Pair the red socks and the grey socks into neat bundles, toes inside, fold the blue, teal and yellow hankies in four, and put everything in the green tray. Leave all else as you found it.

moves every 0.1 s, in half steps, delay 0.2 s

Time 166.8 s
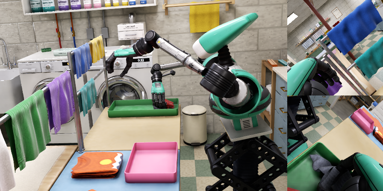C517 R509656715500600499504499400023t515527624i521565625m504565625r487560621l472562609e583606761 L462575592459591512587542475033t515477624i521430625m504429626r488429622l473426609e554573519

R459498510500504500500
R459500513500504500500
R459500513501504502500
R458502515501504502500
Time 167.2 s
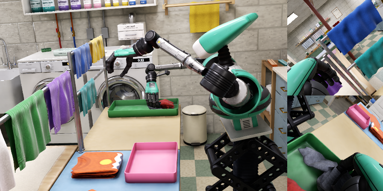C517 R499655717501600500501500400023t515527624i521565625m504565625r487560621l472562609e576611759 L462575592459591512587542475033t515477624i521430625m504429626r488429622l473426609e554573519

R460502514501504502500
R463502514500504500500
R468502511500504500500
R473502508
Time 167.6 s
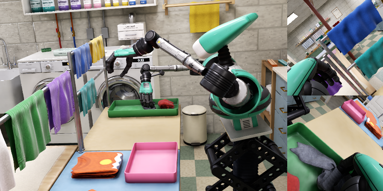C517 R492656720500600500498500400023t515527624i521565625m504565625r487560621l472562609e569615757 L462575592459591512587542475033t515477624i521430625m504429626r488429622l473426609e554573519

R481504505
R487508503
R491514502501500502500
R494520502e497498500
